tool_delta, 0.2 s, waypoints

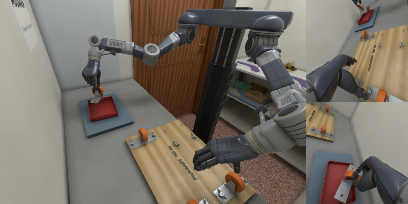R -299 364 714, 0 100 0, -10 0 -100, 6, tips 15 32 124, 16 61 125, 6 45 63, -10 43 56, -22 42 51. L 207 398 273, 0 100 0, 96 0 -27, 96, tips 15 12 123, 21 -106 124, 4 -107 125, -13 -107 122, -28 -104 102. Base. Camera 539, 1 54 84, 100 -3 0

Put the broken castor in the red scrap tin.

R501500499500500500494t506539480i508462478m500500500r500500500l500500500 L500501500t500499500m500500500
